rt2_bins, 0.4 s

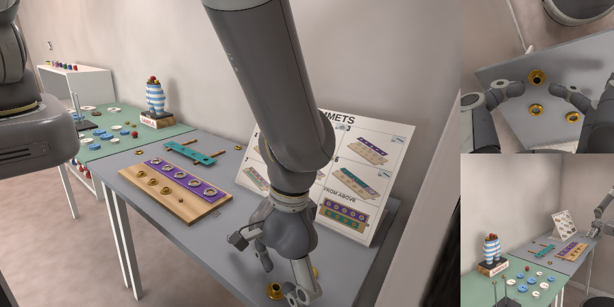R 384 -367 33, 0 0 -100, 21 98 0, 36, tips 0 -31 158, 30 122 159, 0 28 160, -30 122 159. Camera 108 -553 435, 59 70 -41, 77 -64 1

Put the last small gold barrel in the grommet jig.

0 127 127 120 128 128 128 195 128 128 128 128 128 128 128 128 128 128 128 128
